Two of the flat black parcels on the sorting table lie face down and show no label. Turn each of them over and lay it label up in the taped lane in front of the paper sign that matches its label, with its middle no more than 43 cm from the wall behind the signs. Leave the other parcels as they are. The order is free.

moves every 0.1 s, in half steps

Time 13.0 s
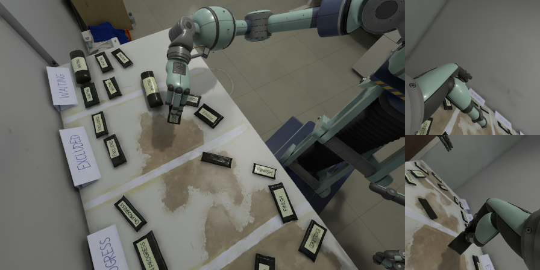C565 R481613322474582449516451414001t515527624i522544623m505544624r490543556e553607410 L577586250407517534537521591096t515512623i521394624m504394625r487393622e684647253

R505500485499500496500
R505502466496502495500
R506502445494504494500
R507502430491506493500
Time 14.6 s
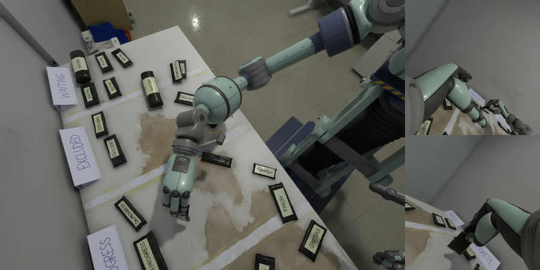C565 R486617253484572432487430430001t514527624i522544623m505544624r490543556e547619363 L577586250407517534537521591096t515512623i521394624m504394625r487393622e684647253

R511542477500504494500
R510542509505502496500
R508542523508502497500
R508540523510500499500
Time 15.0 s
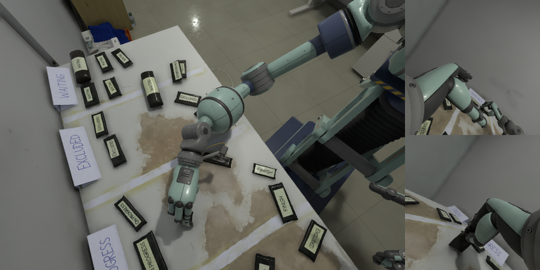C565 R487627252485574434483433428001t515527624i522544623m505544624r490543556e550622362 L577585250407517534537521591096t515512623i521394624m504394625r487393622e684647253

R506536523512500498500
R506534523514500497500
R507526521514500497500
R506518517509500497500
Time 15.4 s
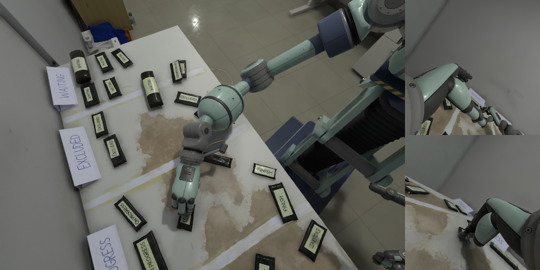C565 R488635256487580442482440422001t514527624i522544623m505544624r490543556e550622366 L577586250407517534537521591096t515512623i521394624m504394625r487393622e684647253

R503508509506500498500
hold
hold
R502496499i499494497m500494496
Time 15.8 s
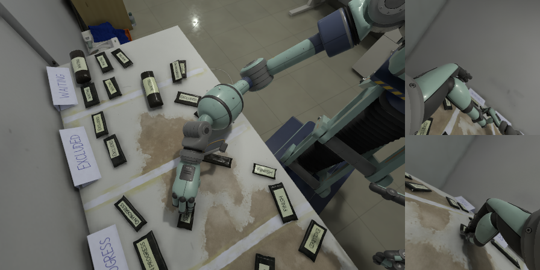C565 R489637257487582444482442420001t515527624i522544623m505544624r490543556e550622367 L577586250407517534537521591096t515512623i521394624m504394625r487393622e684647253

R501492497t502511497i501504501m501504500r500499502
R502492495t501496500i504523504m502523502r500499505
R502492495t500486501i501536503m500536503r500498509
R501494496t500482501i500529500m501529500r500498508
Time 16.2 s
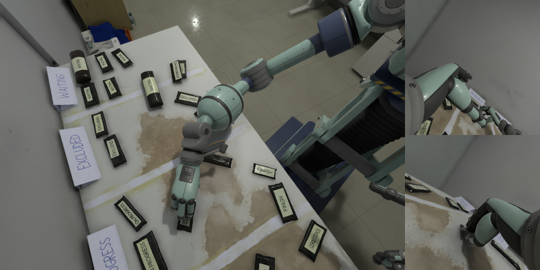C565 R488636256487582444482443420024t515524624i525563627m506564626r490541561e549621366 L577586250407517534537521591096t515512623i521394624m504394625r487393622e684647253

R501492497i498520498m500519499r500499505
R501492497t500495500i499508499m501507499
hold
R505494509
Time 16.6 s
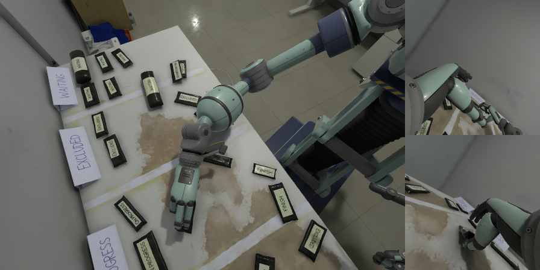C565 R488635255487582444482442420056t515511624i524582626m506582625r490540566e549621365 L577586250407517534537521591096t515512623i521394624m504394625r487393622e684647253

R507492521
R511486536i500499500
R513480544
R514460546499504498500
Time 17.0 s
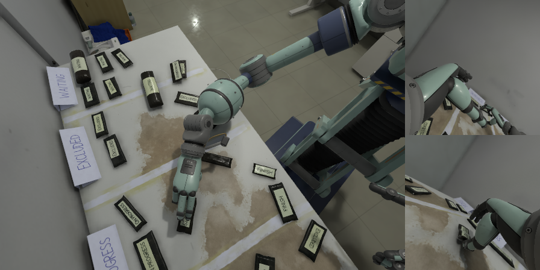C565 R490633262487582444482442420055t515512624i524582626m506582625r490540566e550621372 L577586250407517534537521591096t515512623i521394624m504394625r487393622e684647253

R514442540501510496500
R513452531506520492500
R512474523507528489500
R513488519506532487500
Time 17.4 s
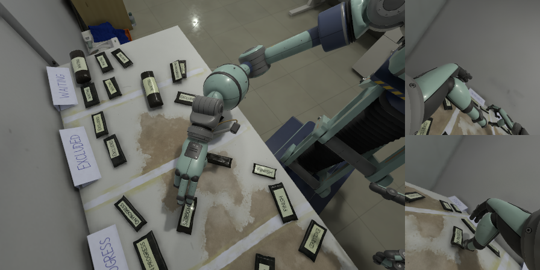C565 R492624269484584449468446422055t515512624i524582626m506582625r490540566e549619380 L577585250407517534537521591096t515512623i521394624m504394625r487393622e684647253

R511492519506532487500
R510494518506532487500
R513500519506532487500
R511502519506532487500
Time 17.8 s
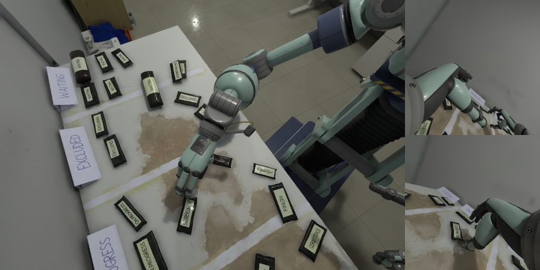C565 R494623273481588457444454431055t515512624i524582626m506582625r490540566e553623378 L577586250407517534537521591096t515512623i521394624m504394625r487393622e684647253

R512502521506532487500
R510500522506532487500
R509502520508532487500
R511504519508532487500
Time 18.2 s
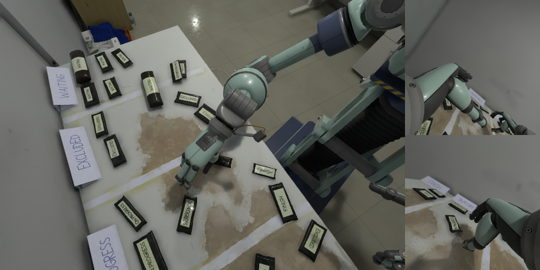C565 R495624278480592467425464445055t515512624i524582626m506582625r490540566e556627374 L577586250407517534537521591096t515512623i521394624m504394625r487393622e684647253

R512502521506532487500
R512502521506532487500
R510502522506532487500
R509502520508532487500
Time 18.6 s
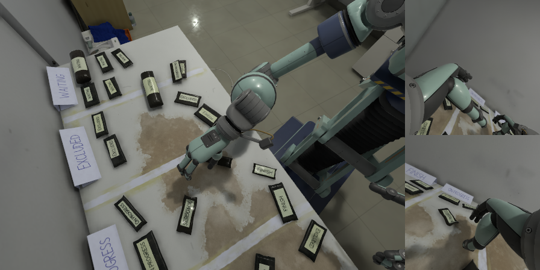C565 R497625283483595476410475464055t515512624i524582626m506582625r490540566e557629368 L577586250407517534537521591096t515512623i521394624m504394625r487393622e684647253

R509504520508532487500
R509506520508532487500
R510508522506532487500e494494466
R510510522506532487500
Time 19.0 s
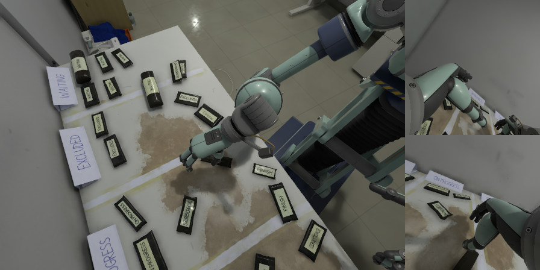C565 R499627287488598485402486486055t515512624i524582626m506582625r490540566e557629362 L577586250407517534537521591096t515512623i521394624m504394625r487393622e684647253

R510512522509532488500
R510518522508532487500
R508524523506532487500
R508528523507528489500
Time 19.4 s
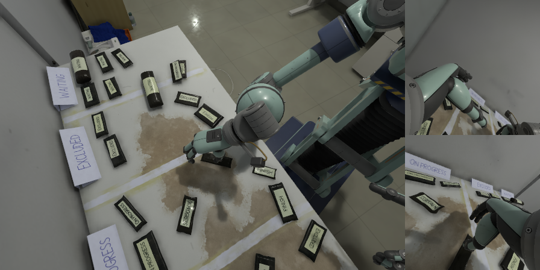C565 R501631292495600493401495510055t515512624i524582626m506582625r490540566e558629357 L577586250407517534537521591096t515512623i521394624m504394625r487393622e684647253

R509528520507524489500
R507522514504518492500
R505514509502512495500
R503506508
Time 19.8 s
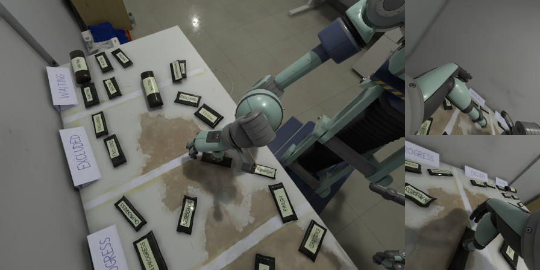C565 R503636295500600497403501524055t515512624i524582626m506582625r490540566e560631355 L577586250407517534537521591096t515512623i521394624m504394625r487393622e684647253

R501500504500502500500
hold
hold
R503500503500502500500
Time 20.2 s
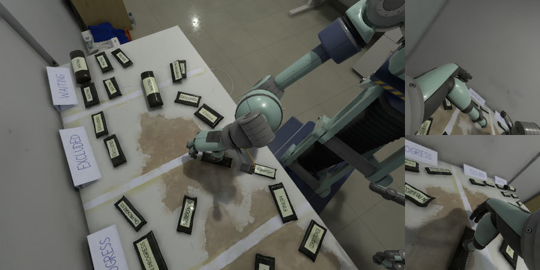C565 R503637296500600497403501525055t515512624i524582626m506582625r490540566e560631355 L577586250407517534537521591096t515512623i521394624m504394625r487393622e684647253

R504504505500504500500
R505508507500506500500
R505508507500506500500
R505508507500506500500
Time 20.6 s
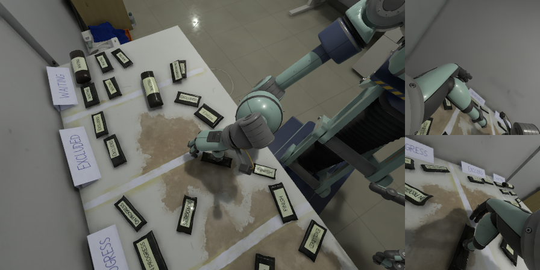C565 R503639297500600497404501530055t515512624i524582626m506582625r490540566e561631355 L577586250407517534537521591096t515512623i521394624m504394625r487393622e684647253

R504508505
R503508503500502500500
R503508501
R503510501
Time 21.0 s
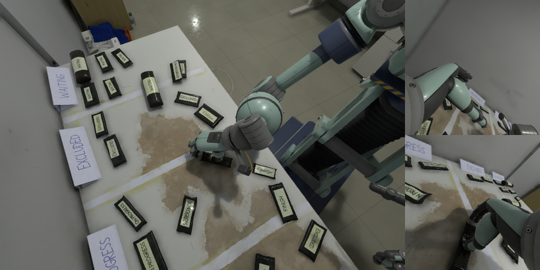C565 R503640297500600497405501531055t515512624i524582626m506582625r490540566e562632356 L577585250407517534537521591096t515512623i521394624m504394625r487393622e684647253

R503512501
R503514501
R503498501
hold
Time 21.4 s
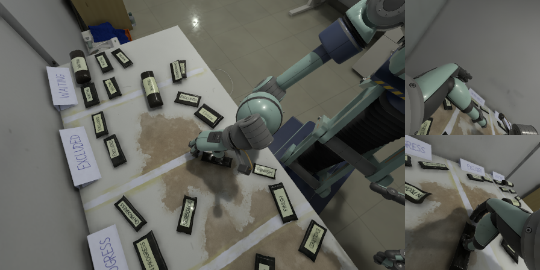C565 R503640297500600497405501531055t515512624i524582626m506582625r490540566e562632356 L577585250407517534537521591096t515512623i521394624m504394625r487393622e684647253

hold
L503498501
hold
hold
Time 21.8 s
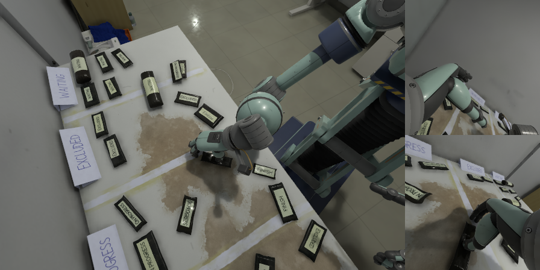C565 R503640297500600497405501531055t515512624i524582626m506582625r490540566e562632356 L577585250407517534537521591096t515512623i521394624m504394625r487393622e684647253

R501504502t500502500i500498500m500498500
R501506502t500505500i500495500m500495500
R503506501
Ri500495500m500495500
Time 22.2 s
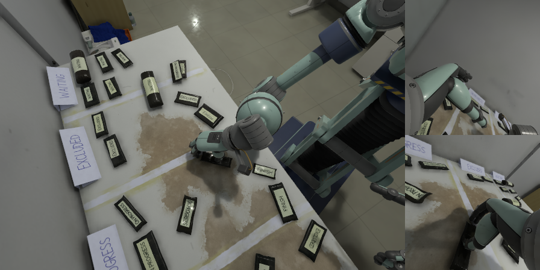C565 R504641297500600496405501531048t515514624i524577626m506578625r490540566e562632356 L577585250407517534537521591096t515512623i521394624m504394625r487393622e684647253

Rt500504500i500494500m500495500
Rt500504500i500494500m500495500
Rt500505500i500494500m500495500
Ri500494500m500495500
